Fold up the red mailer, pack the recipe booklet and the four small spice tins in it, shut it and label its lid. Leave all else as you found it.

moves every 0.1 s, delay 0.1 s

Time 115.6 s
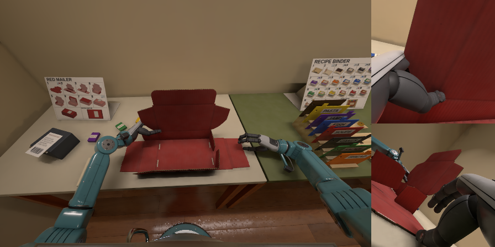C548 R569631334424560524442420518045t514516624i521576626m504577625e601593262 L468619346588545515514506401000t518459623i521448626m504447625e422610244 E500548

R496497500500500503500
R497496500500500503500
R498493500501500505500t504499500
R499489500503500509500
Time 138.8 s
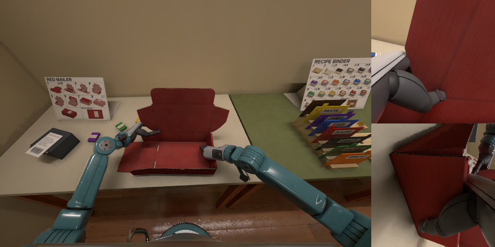C548 R528633329505571570400503504012t516532626i523559623m504558623e603597249 L467619345588545514512506401000t520458622i521447626m504447625e422610243 E500548

R496500503504493506500t500500499i500501500m500501500
R496500504504493506500t500500499i500503501m500503501
R496500503503496504500i500504501m500504501
Rt499503499i500504500m500504500
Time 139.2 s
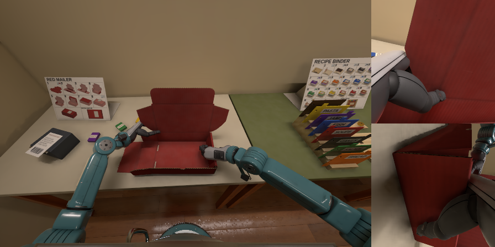C548 R527633330493567574400495495020t517525627i523560624m504559623e607594250 L467619345588545514513506401000t520458622i521447626m504447625e422610243 E500548

Rt499499499i500508501m500507501
Rt498498498i499509501m500508501
Rt498500497
Rt498502497i498502501m500502501
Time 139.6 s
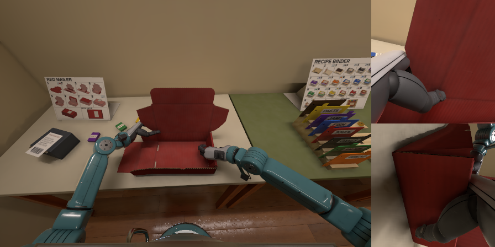C548 R526632330492567574400494495032t516522625i523569625m504567624e607594250 L467619345588545514513506401000t520458622i521447626m504447625e422610243 E500548

Rt498504498i499499501
Ri499497501m500500501
Rt499505499
R500501501499501499500t500499501i500495500m500495500
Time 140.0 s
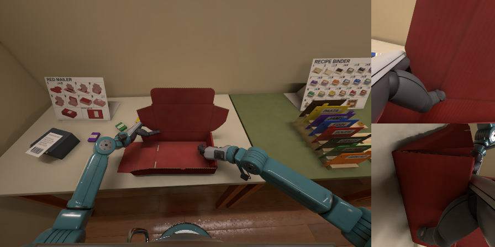C548 R526633330492567574400494495031t515522623i521569626m504568625e607594250 L467619345588545514513506401000t520458622i521447626m504447625e422610243 E500548

R501501500497504496500i500493500
R502502499496506494500i500493500m500495500
R502502500496507494500i500493499m500495500
R502501500496506495500i500493499m500495500
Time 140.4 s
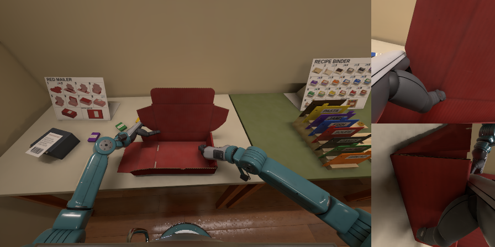C548 R527633330501570571400500501026t515521624i521561626m504563625e603597250 L467619345588545514513506401000t520458622i521447626m504447625e422610243 E500548

Ri500494500m500495500
Ri500499500m500495500
Rm500495500
Rt502516497i499488496m500496498
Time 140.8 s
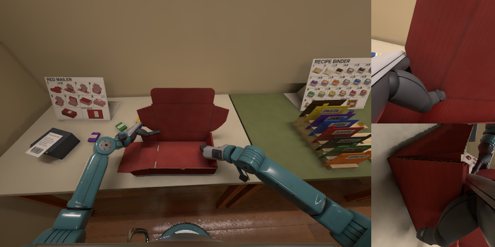C548 R528633329505572569400503504023t515521624i522559626m504558626e602598250 L467619345588545514513506401000t520458622i521447626m504447625e422610243 E500548

Rt500509500i500495499m500493496
Rt500513500i499487494m501485491
Rt499508501i499486494
Rt500508500
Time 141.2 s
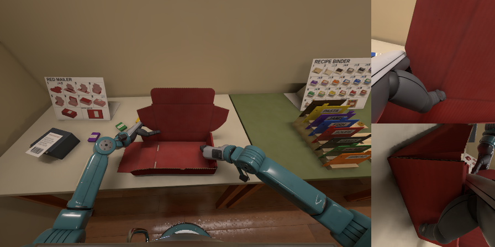C548 R528633329504572569400503504012t515529625i522556625m506555624e603597250 L467619345588545514513506401000t520458622i521447626m504447625e422610243 E500548

R501501502t500508500i499490496
Rt501508499m498490495
Rt501508499
Ri499492496m499492495
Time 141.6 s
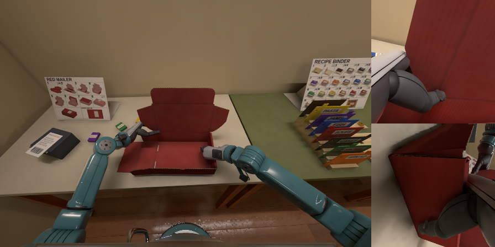C548 R528633329505572569400503504007t515530626i521552624m505552623e603597250 L467619345588545514513506401000t520458622i521447626m504447625e422610243 E500548

R500500501500501499500
hold
hold
R500501501
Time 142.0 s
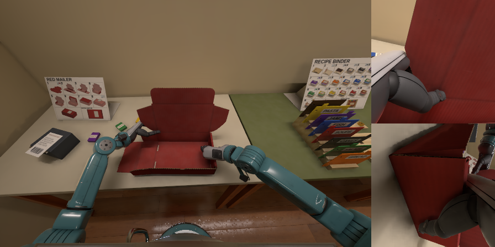C548 R528633329505572569400503504005t515531626i521551623m505551622e603597250 L467619345588545514513506401000t520458622i521447626m504447625e422610243 E500548

hold
hold
R500504502504500500500
R500507503508499500500
R499510503508500500500
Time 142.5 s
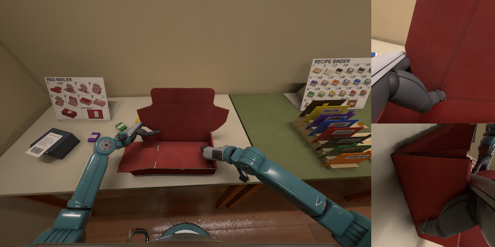C548 R528634330504568573400502503005t515530626i521550622m505550622e603598248 L467619345588545514512506401000t520458622i521447626m504447625e422610243 E500548

R499511503505500500500
R499512503503500499500i499493497
Ri499492496
Ri499491495
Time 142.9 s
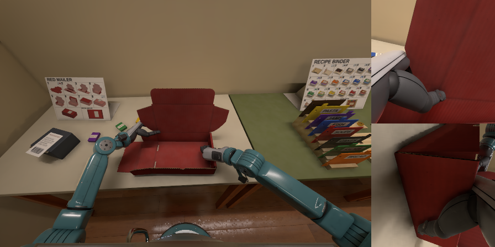C548 R527634330503567574400502503005t515529627i521548622m505549621e602598248 L467620345588545514513506401000t520458622i521447626m504447625e422610244 E500548

Ri499491494
hold
Rt501505500i500496498m500498499
Rt500501500i500500501m500501500
Rt500499500i501501501
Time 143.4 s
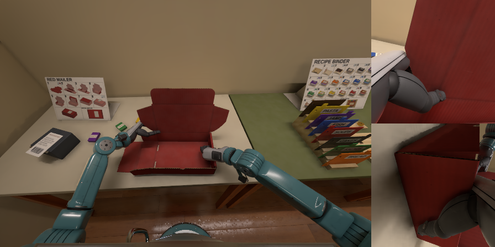C548 R527634330503567574400502502007t515527627i521549622m505549621e603598249 L467619345588545514513506401000t520458622i521447626m504447625e422610244 E500548

Rt500499499i500502500m500502500
Rt500498499i500502500m500502500
Rt500498499i500503500m500503500
Rt501495499i501511502m500511502
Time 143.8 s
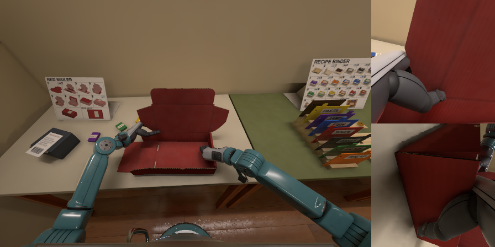C548 R527634330503567574400502503011t515525626i521551622m505552621e602598248 L467619345588545514513506401000t520458622i521447626m504447625e422610244 E500548

Rt501491498i501519503m500517503
Rt501487498i500524503m499518503
Rt500483497i500523502m499519502
Rt500484498i500516501m499517501
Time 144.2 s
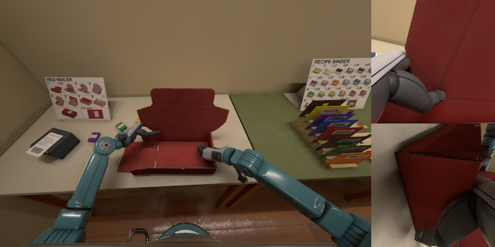C548 R527634330503567574400502503048t516512624i521577626m505573625e602598248 L467619345588545514513506401000t520458622i521447626m504447625e422610244 E500548

Rt500488498i500507500
Rt500494499
Rt500499500
Rt500503500
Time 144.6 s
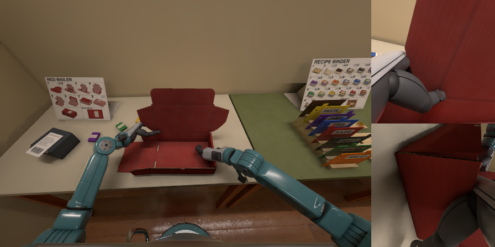C548 R527634330503567574400502503068t516501622i521584626m504584625e602598248 L467620345588545514513506401000t520458622i521447626m504447625e422610244 E500548

Rt500505500i500501500
Rt500505501
Rt499505501
hold
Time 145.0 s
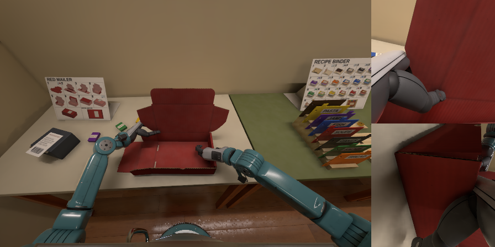C548 R527634330503567574400502503063t515507623i521584626m504584625e602598248 L467620345588545514513506401000t520458622i521447626m504447625e422610244 E500548

hold
Rt500502501
hold
R501506501500502498500
R502499500494504497500
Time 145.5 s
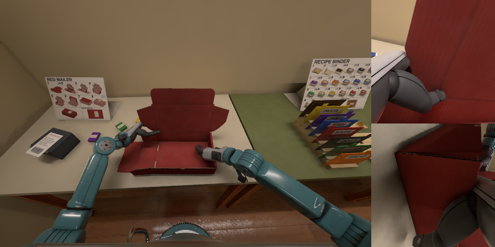C548 R527634330504567574400502503060t515510624i521584626m504584625e602598248 L467620345588545514513506401000t520458622i521447626m504447625e422610244 E500548

R501494500489504497500
R499493500486501500500
R498497500484499501500
R499500500483499502500t500499500
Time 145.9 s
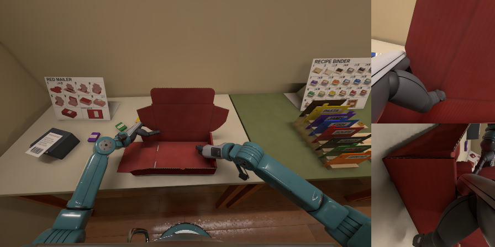C548 R528633329508579561400505505059t515510624i521584626m504584625e601596255 L467619345588545514513506401000t520458622i521447626m504447625e422610243 E500548

R498500500482499502500
R498501500482499502500
R497501501482499503500
R497502501482499503500
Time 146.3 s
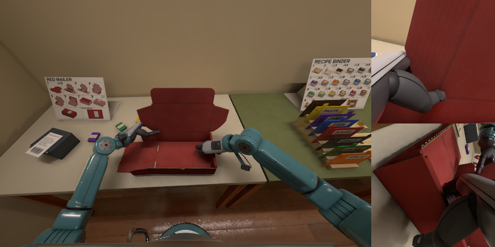C548 R527633328504592539400504503060t515509624i521584626m504584625e599594263 L467619345588545514513506401000t520458622i521447626m504447625e422610243 E500548

R497503501483500502500
R496505500483501502500
R496506500483502502500
R496507501483502502500
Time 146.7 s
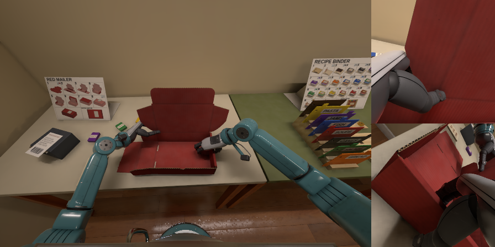C548 R525635326501599514400501503060t515509624i521584626m504584625e594592270 L467619345588545514513506401000t520458622i521447626m504447625e422610243 E500548

R497509502488502501500
R498511501494501500500
R499511500
Ri499501500
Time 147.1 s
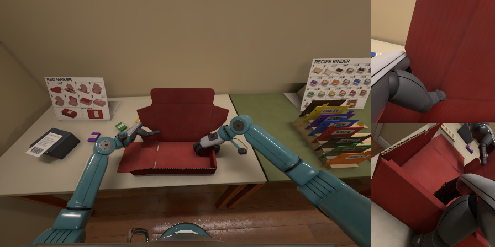C548 R524636326499600500400499505059t515509624i522583625m504583625e591592272 L467620345588545514513506401000t520458622i521447626m504447625e422610244 E500548

Ri499502500
Ri499503500m500503501
hold
Ri499504500m500504501 Lt500476488i497522489m501510495
L501512498t500491497i499508498m500503499
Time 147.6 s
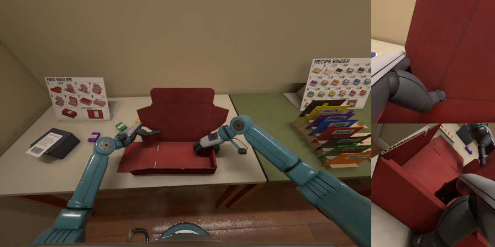C548 R524637326498600500400498504059t515509624i521582625m504583625e591592272 L467620345588545514513506401000t520458622i522447626m504447625e422610244 E500548

Rm500504501 L502508499t500501500i499500500m500499500
Ri499505501m500505501 L503504500i499499500
Rt500501500 L503499501t498502500i499499500m500499499
Rm501505502 L503495502t499502500i500498500m500498500
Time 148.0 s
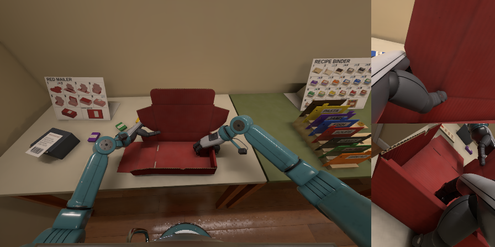C548 R524636326498600500400498504059t515509624i521582625m504584625e592592272 L467620345588547512512504401000t521460623i521445627m503445625e422610244 E500548

Ri499506500 L500493502499500500500t498506500i500492499m500495499
Ri499506500m500504501 L483494501497496500500t497512501i500486498m500492500
Ri499506500m500504501 L465497501495492500500t496510501i500486498
L459501502496492501500t497505501i500495499m501496501
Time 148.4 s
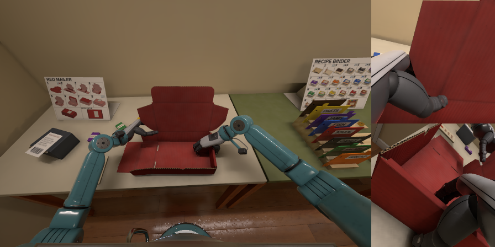C548 R524636326498600500400498504060t515509624i521585625m505585625e592592272 L460617345587547515518500402020t518470624i521434625m503437625e419609243 E500548

L463502504498494502500i500501500
L474502504505498504500t499499500
L486502503512502507500t499499500i500502500
L492502503516504509500
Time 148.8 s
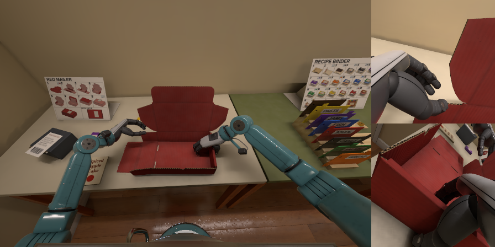C548 R524636326498600500400498504060t515509624i521585625m505585625e592592272 L449618346583551522521508402020t516471624i521435625m504436625e414608241 E500548

Ri500504500 L494503504516505509500
L494503505516505509500
Rm499503502 L494502505516505508500
Rt500500501 L494502505516505508500
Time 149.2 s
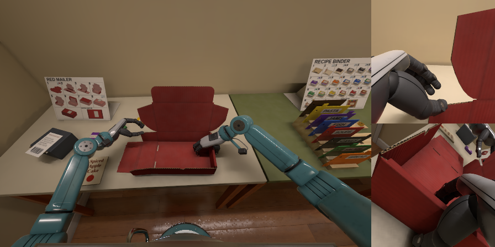C548 R524636326498600500400498504060t515510624i521585625m505585625e592592272 L446619348578555528511533406020t515471624i521436625m504436625e413608241 E500548

L494503505517506509500
L495504505517506509500
Rt500501500m499502501 L496505505516505509500
Rt500506499i500496500m500499500 L497507504515506509500
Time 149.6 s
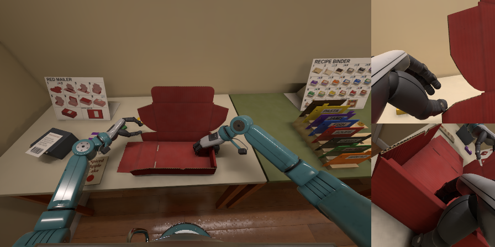C548 R524636326497600501400497504063t515509625i521588625m504584625e592592272 L444620350574557536498555416020t515471624i521436625m504436625e415608243 E500548

Ri500495500m500498500 L497508505515507509500
L498510505514508510500
L500511505513509510500
L501513504513510510500
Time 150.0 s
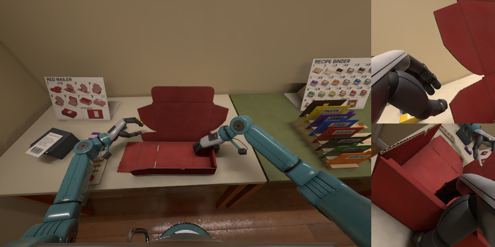C548 R524637326497600500400497504058t515512624i521588625m505583625e592592272 L443623352570559540481569431020t515471624i521436625m504436625e417607249 E500548

L502513504513510510500
L503512503513510510500
L504510502513510510500
Rt500501500i500497500 L506508500512512509500
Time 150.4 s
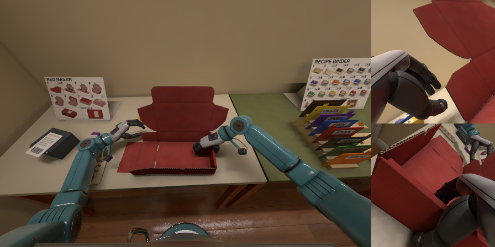C548 R524637326497600500400497505058t515512624i521588625m505583625e592592272 L444628353567561542462577449020t515471624i521436625m504436625e418605256 E500548

Rt500499500i500498500m500500501 L507506498511513508500
L506504492509513506500
Rt500498500i500499500 L505503485507512504500
L504501477504511502500
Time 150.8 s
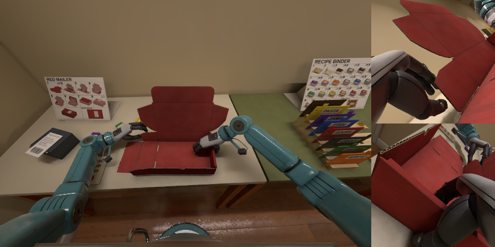C548 R524637326497600500400497505060t515511624i521588625m505583625e592592272 L447630349569561538447579469020t515471624i521436625m504436625e416602261 E500548

L504500472501511501500
Rm499501501 L509499471499514500500
Rt500499501 L512500473499515500500
L509500484500510500500
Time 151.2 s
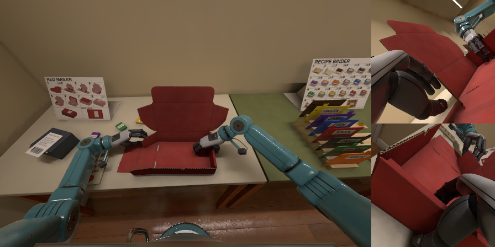C548 R524637326498600500400498504062t515509624i521588625m504583624e592592272 L450629337574562525442579480020t515471624i521436625m504436625e415603257 E500548

L503500494
Rt500505500i500497501m500499501
Rt500507500i500496501
hold
